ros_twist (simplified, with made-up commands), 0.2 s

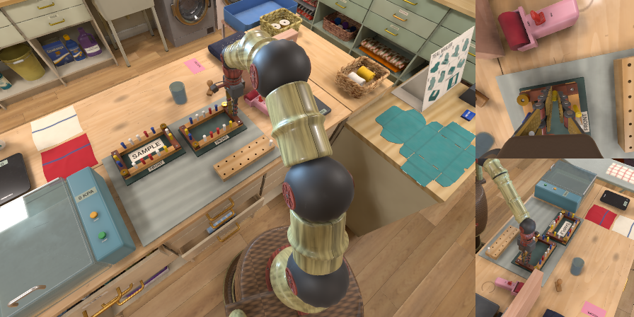R 732 37 73, 1 0 -100, -97 -25 -1, 11. Camera 40 177 842, 50 -11 -86, -22 -97 0

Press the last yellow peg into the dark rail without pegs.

twist: {linear: {x: 0.005, y: -0.002, z: -0.008}, angular: {x: 0.00, y: 0.00, z: 0.00}}
gripper: {position: 0.000}
